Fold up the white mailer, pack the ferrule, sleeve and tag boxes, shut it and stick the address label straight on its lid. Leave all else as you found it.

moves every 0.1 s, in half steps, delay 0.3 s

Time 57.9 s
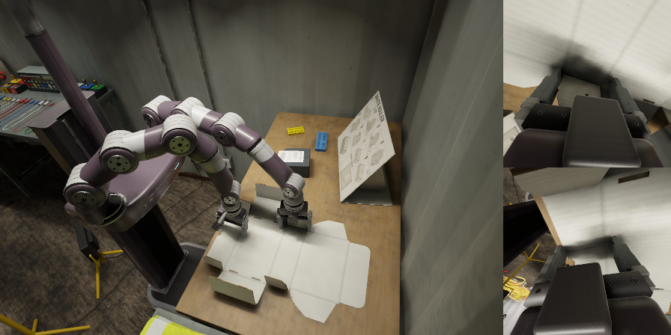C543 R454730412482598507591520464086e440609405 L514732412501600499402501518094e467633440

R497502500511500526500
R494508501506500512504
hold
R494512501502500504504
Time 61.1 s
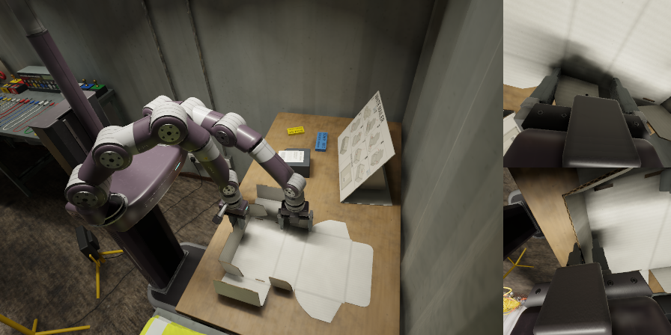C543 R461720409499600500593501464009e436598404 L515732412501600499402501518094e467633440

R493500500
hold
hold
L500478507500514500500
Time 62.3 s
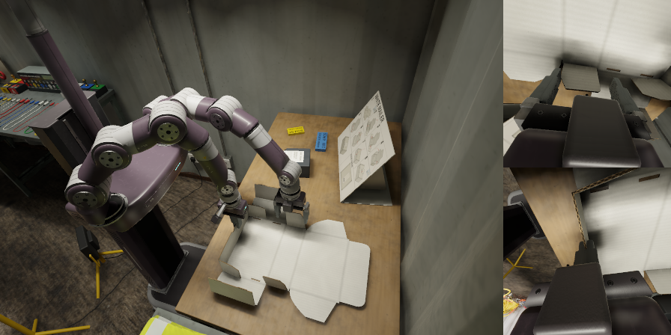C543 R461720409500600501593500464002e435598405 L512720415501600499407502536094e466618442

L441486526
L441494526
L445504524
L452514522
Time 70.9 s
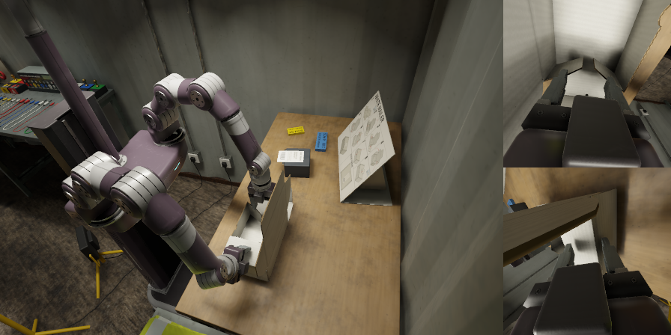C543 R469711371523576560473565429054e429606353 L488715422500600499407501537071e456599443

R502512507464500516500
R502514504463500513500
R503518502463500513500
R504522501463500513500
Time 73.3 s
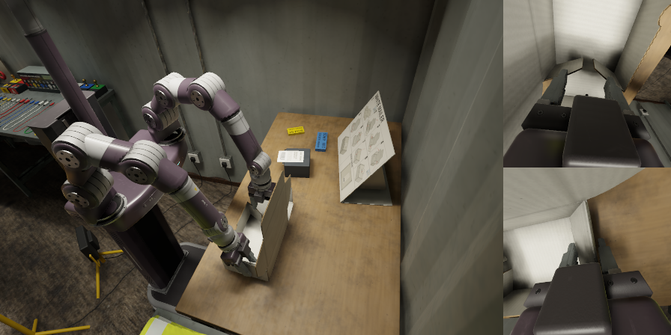C543 R472725369534593488464501407043e421610382 L488715422500600499407500537072e456599443

R504512491490500480500
R502512487491500476490
R496508482493500485500e453532500
R495506484496500495493e481514496 Le507506498
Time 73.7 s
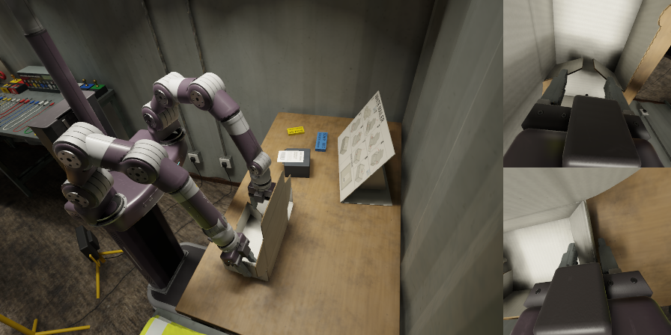C543 R473725368535592486464500407033e422610382 L488715422500600499407501537071e456599443

R498504489497500498495e494506498
R499500494498500499480e501502498
hold
hold
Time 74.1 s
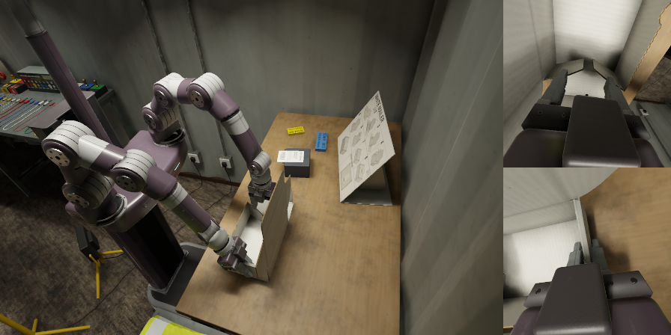C543 R473727366546587483465501407020e411617383 L488714422500600499407500536071e456599443

hold
hold
R498498496
hold
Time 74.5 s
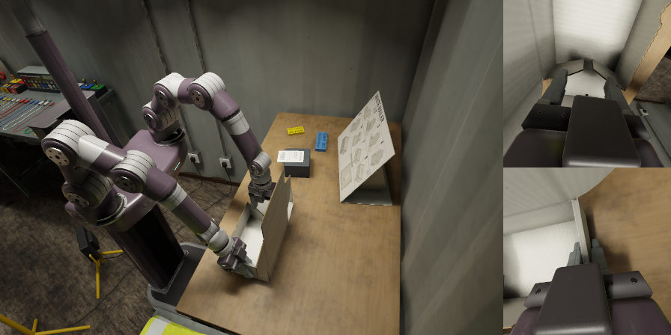C543 R473727366547587483465501406020e411618383 L489715422500600499407501536071e456599443

hold
hold
hold
hold
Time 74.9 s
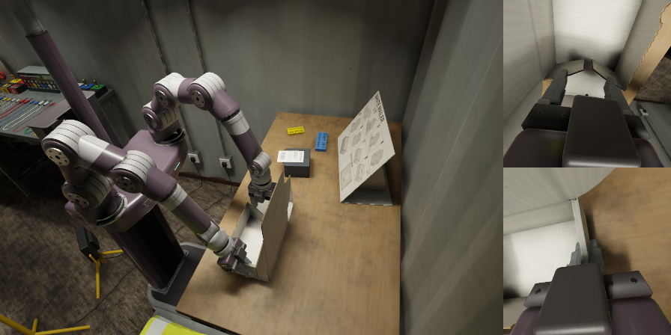C543 R473727366547587483465500406014e411617383 L489715422500600499407501536071e456599443

R501500498494502501507
R501502498492502501500
R500508497492502501500
R500514500494502501507
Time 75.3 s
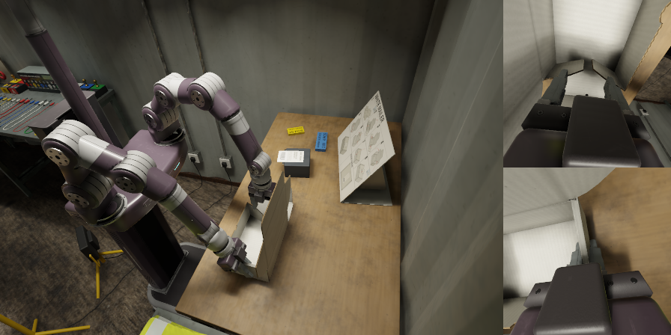C543 R473727365547587483465500406013e411617383 L489715422500600499407501536071e456599443

R500520500
R500526500497502500507
R500530500
R500532500
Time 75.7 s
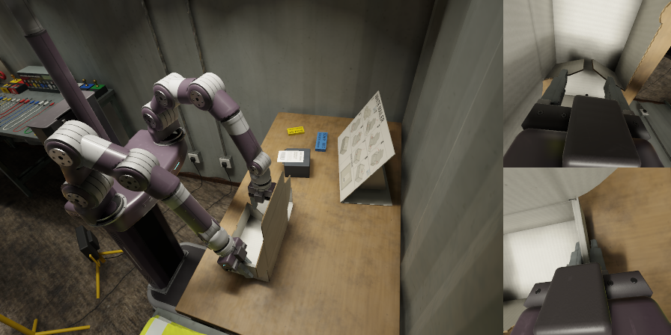C543 R473727365546587480465497406016e414617383 L488715422501600499407501536071e456599443

R500532500
R503532500
hold
R503530500495500496510
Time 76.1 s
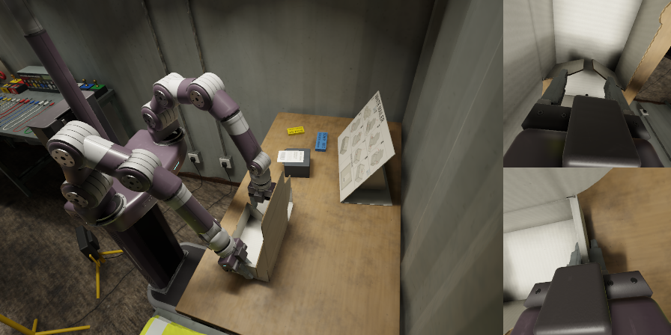C543 R472729365544588480464497407016e416617383 L488715422501600499407501536072e456599443

R503530500495500496505
R503530500
hold
hold
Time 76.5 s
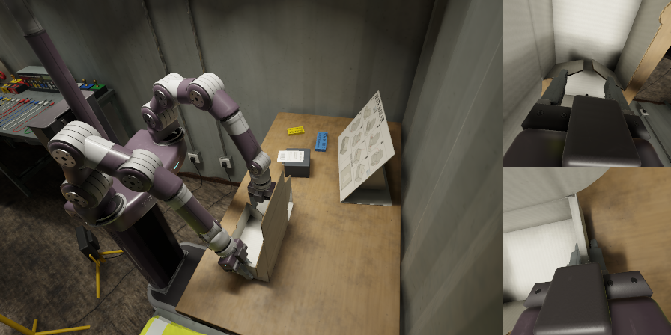C543 R472729365544588480464497407023e417617383 L488714422500600499407501536071e456599443

hold
R502518501
R502508501
R500500503
R500496503496500492480
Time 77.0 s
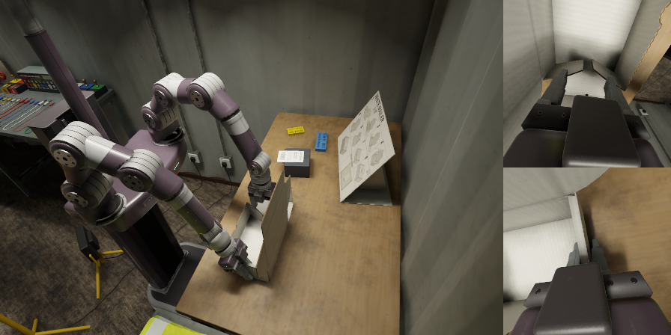C543 R472729365543588480464496407020e417617382 L488714422500600499407500536071e456599443

R500496503
hold
R503496500
R503494500
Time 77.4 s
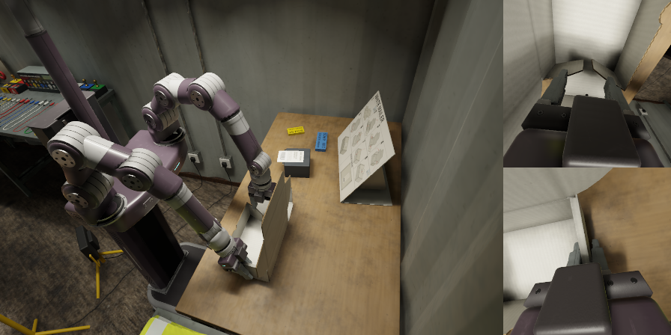C543 R472728365544588480464497407014e415616383 L488714422500600500407500536072e456599443

R503496500494502498500
hold
hold
R501500498494502498507
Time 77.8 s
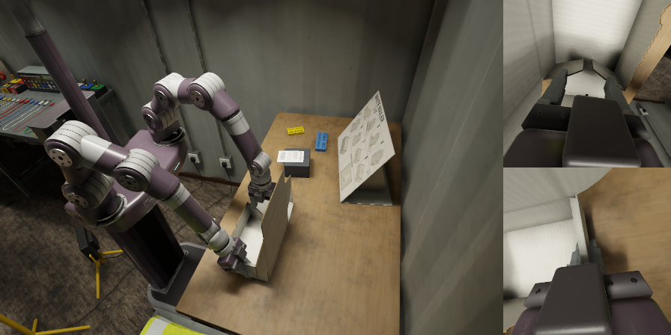C543 R472728366545587481465498406013e414616383 L488714422500600500407500536072e456599443

hold
hold
R500498497497502498507
hold
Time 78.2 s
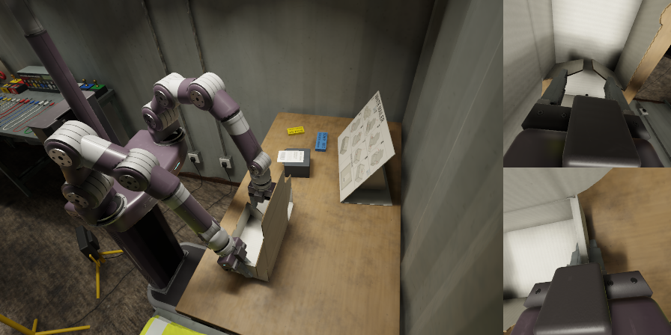C543 R472728366545587481465497406013e414616383 L488714422500600500407500536072e456599443

hold
hold
R500498497497502498490
hold
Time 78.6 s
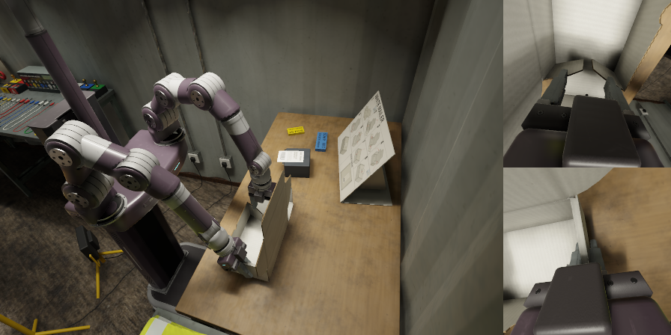C543 R472728365545587481465497406014e414616383 L488714422500600500407500536072e456599443

hold
R500500497
hold
hold
hold
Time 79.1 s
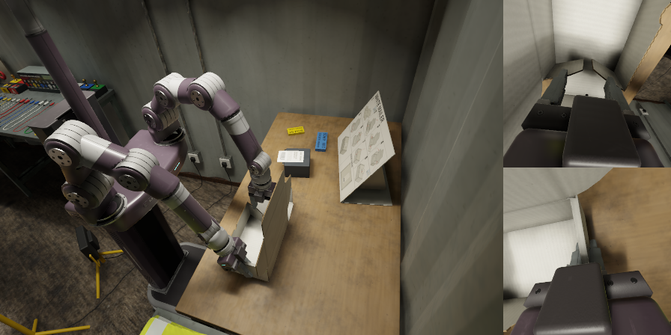C543 R472727366545587481465497406013e414616383 L488714422500600500407500536072e456599443

hold
R500504497
R500510497
R500514497
R498516499493504500500
R498522499
R498526499
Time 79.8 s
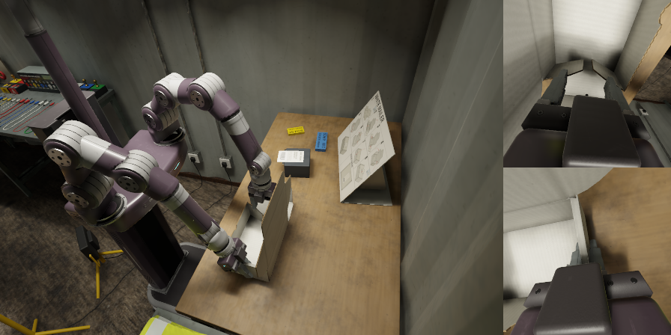C543 R472728365546587482466498406013e413617383 L488715422500600500407500536072e456599443

hold
R498528499
hold
hold
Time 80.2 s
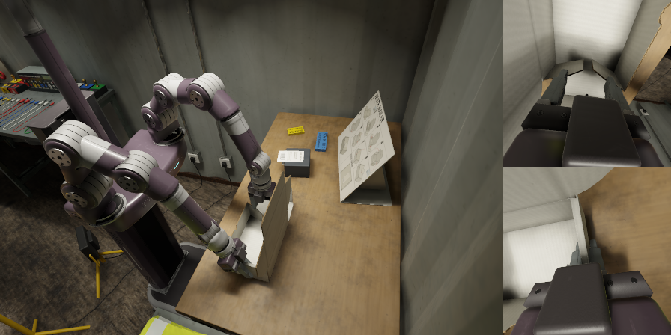C543 R472728365546587482466498406013e413618383 L488714422500600499407501536071e456599443

R498532499493504500507
R498534499
R498534499496502499507
R498532499
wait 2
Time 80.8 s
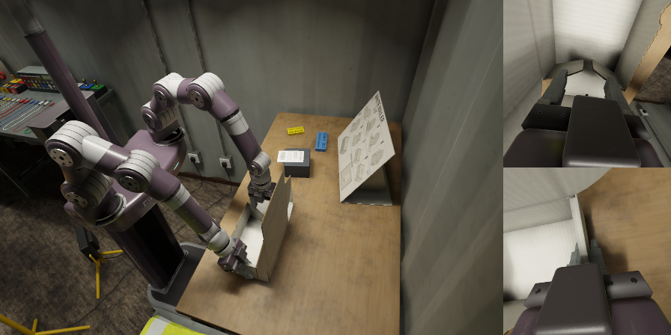C543 R472729365545587480465497406015e415618383 L488714422500600499407501536071e456599443

hold
R500530500495502496510 L498490506498486506500
R500530500495502496507 L497466510496472512500
R503500500500500500500 L503500500500500500500
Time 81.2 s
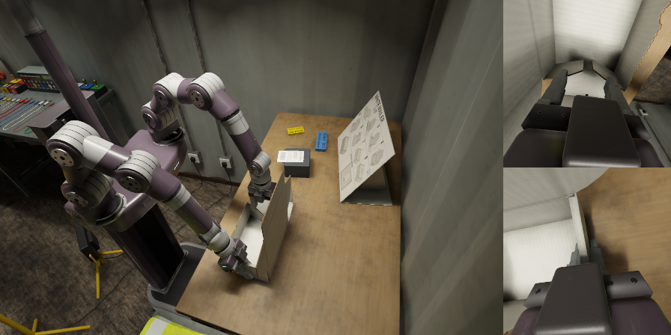C543 R472729365545587481465497406014e415618383 L488714422500600499407501536071e456599443

hold
hold
R499502502496500495510
hold
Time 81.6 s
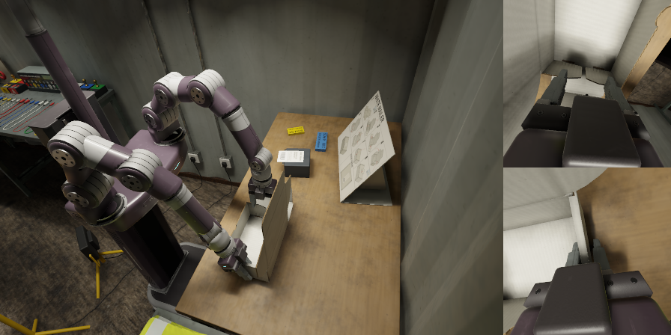C543 R472729365542589482465497406024e416617382 L488714423497600498405498531072e456598445

R496504502500500500497
R496504502500500500500
hold
R496504502500500497497 L497496500500498500500
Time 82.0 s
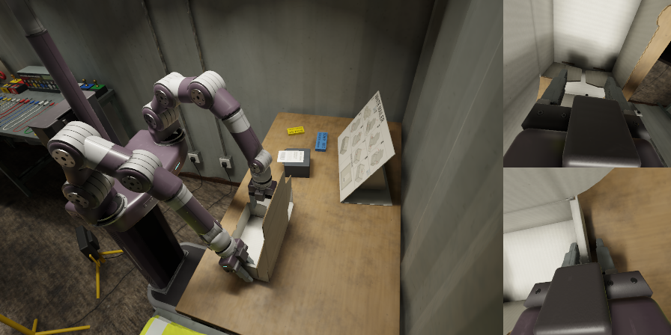C543 R473729365544588481465497406034e415617383 L488714423498600499405499532072e456598444

R496508502 L498478503498486506500
R496510502498500499497 L498456509494474511500
R496512502 L497450510495468514500
R496512502498500499497 L497454510495468514522
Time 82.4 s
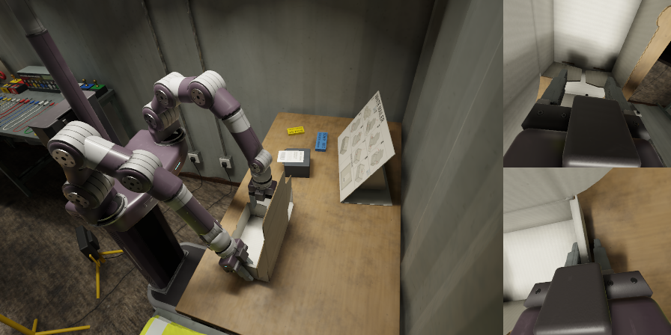C543 R473729365544588481465497406026e415617383 L488713423497600498405498530072e456598444

L499466512495468514500
R497512500500500497497 L499476514495466514500
L497482515496468512500
R497510500498500496497 L495486516496468512500
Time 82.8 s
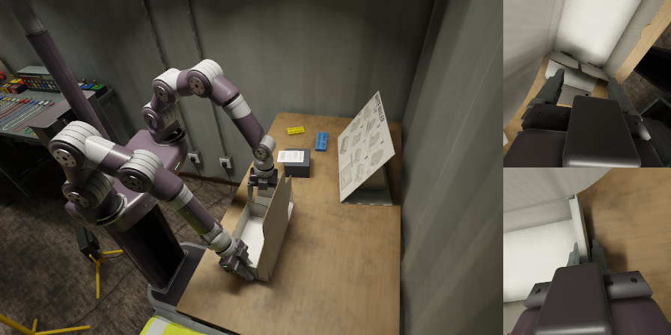C543 R473729365543588481465497406020e416617382 L488703425489599492401490507094e456592449

L495488516495468514500
R497510500498500496497 L495490516493468512500
L498488516493468512500
L500488517495468514500
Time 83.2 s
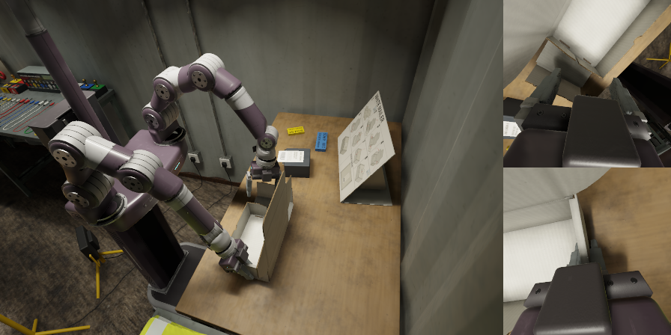C543 R473729365543588481465497406015e416617382 L487699429482597485404480482094e457590455

R497512500497500498497 L504490515496468512500
L508492513496468512500
L509494514495468514500
L509494514493470512500
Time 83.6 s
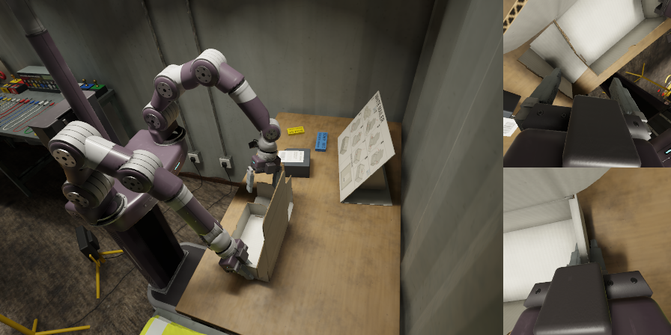C543 R473729365543588481464497407015e416617382 L487697433478594475413469461094e458589460

L511494513494468511500
L511498513496468512500
L512502514495468514500
L512506511493468512500
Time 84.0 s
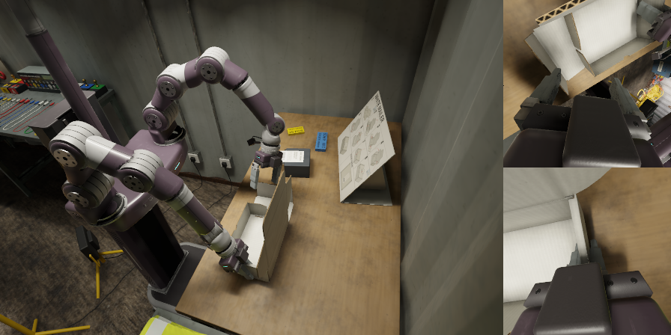C543 R473729365543588481464497407015e416617382 L490695436476591465429459443094e460590465

L511508513494468511500
L511508513496468512500
L512508511496468512500
R497510500 L510508510494470511500
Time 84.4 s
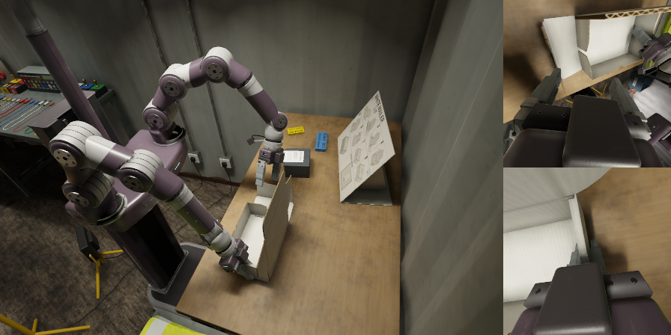C543 R473729365543588481464497407015e416617382 L492696440477587455450450429094e463592471

L505504506497482508500
hold
hold
hold
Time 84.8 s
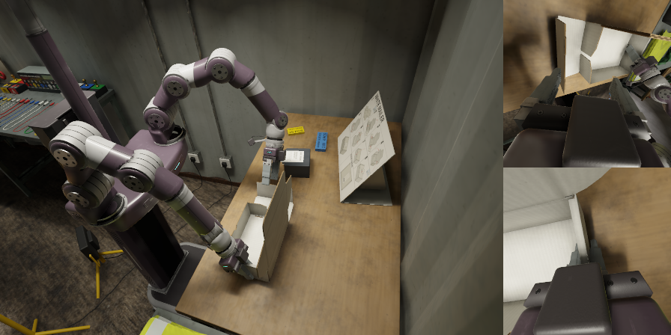C543 R473729365543588481464497407014e416617382 L495698442481583447472444422094e465595475

hold
L498532496494500501500
L500566493490500503500
L502578491490498503500
L500576490492498501500
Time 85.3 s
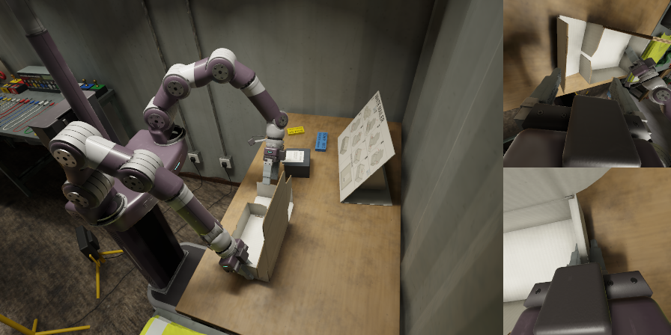C543 R473729365543589481464497407014e416617382 L495699442481582447472443422094e465595476

L495576484494500501500
L491572478
L492544477
L491514478501498498500
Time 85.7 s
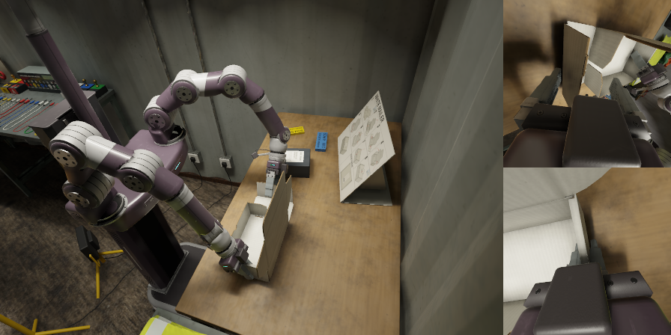C543 R473729365542589481464497407014e416617382 L495716440479578441474437426094e471610476

L492492484505498496500
L494482488511500496500
L495474486514500495500
L493466480515500493500
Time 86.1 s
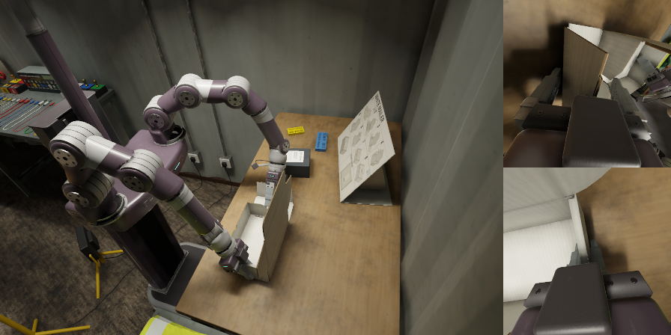C543 R473729365542589481464497407014e416617382 L494724436479578441474438426094e473618473

L488458469
L487454461
L487460461493500502500
L489470464485500507500
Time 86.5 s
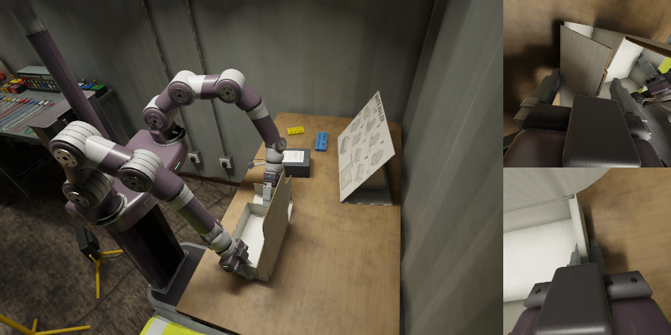C543 R473729365542589481464497407014e416617382 L493718432483585449472447420094e470610468

L492476464478500509500
L493478462476500509494
L494486471477500508500
L499498482482500507495
